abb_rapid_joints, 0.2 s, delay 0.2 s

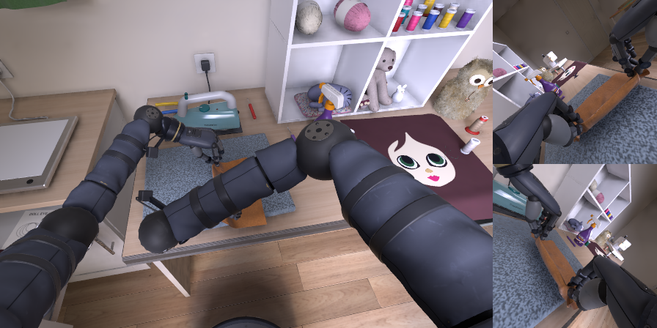R joints 81 -15 -116 91 54 -115 151, 431 56 821, 23 -20 -95, 71 -63 30, 0, tips 15 40 123, 21 52 126, 3 48 124, -12 46 120, -27 49 109. L joints 46 20 -32 62 88 -80 -75, 596 94 821, 0 -30 -95, -1 95 -30, 0, tips 15 -39 123, 22 -50 126, 3 -47 125, -12 -47 121, -27 -48 109. Torso joints 659. Base. Head 0 50. Camera 127 0 1366, 64 0 -76, 0 -100 0
T_ROB_R: MoveAbsJ [81.0,-14.8,-116.1,90.8,54.4,-115.3,151.0], vmax, fine, tool0;
T_ROB_R: g_MoveTo 0.0;
T_ROB_R: Set_thumb [15.4,40.2,123.0];
T_ROB_R: Set_index [20.8,51.8,126.0];
T_ROB_R: Set_middle [3.0,48.3,124.2];
T_ROB_R: Set_ring [-11.8,46.3,120.2];
T_ROB_R: Set_little [-27.3,49.0,109.3];
T_ROB_L: MoveAbsJ [46.3,20.0,-32.2,61.6,88.4,-80.4,-74.6], vmax, fine, tool0;
T_ROB_L: g_MoveTo 0.0;
T_ROB_L: Set_thumb [15.4,-39.3,123.3];
T_ROB_L: Set_index [22.4,-50.4,125.7];
T_ROB_L: Set_middle [3.0,-46.9,124.7];
T_ROB_L: Set_ring [-12.4,-47.1,121.4];
T_ROB_L: Set_little [-27.3,-48.4,109.3];
Set_torso [659.2];
Set_base [0.0,0.0,0.0];
Set_head [-0.1,49.9];

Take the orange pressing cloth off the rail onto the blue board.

T_ROB_R: MoveAbsJ [75.1,-15.5,-114.6,86.4,48.9,-115.2,147.8], vmax, fine, tool0;
T_ROB_R: g_MoveTo 0.4;
T_ROB_R: Set_thumb [18.5,63.2,112.0];
T_ROB_R: Set_index [19.3,33.1,117.5];
T_ROB_R: Set_middle [4.3,41.7,121.1];
T_ROB_R: Set_ring [-11.8,46.4,119.9];
T_ROB_R: Set_little [-27.4,49.9,109.3];
T_ROB_L: MoveAbsJ [45.1,20.7,-32.7,60.1,87.6,-79.9,-77.2], vmax, fine, tool0;
T_ROB_L: Set_thumb [18.2,-64.7,111.5];
T_ROB_L: Set_index [18.7,-32.2,117.3];
T_ROB_L: Set_middle [4.6,-39.9,120.8];
T_ROB_L: Set_ring [-12.4,-46.9,121.3];
T_ROB_L: Set_little [-27.4,-48.4,109.3];
Set_base [0.1,0.0,0.0];
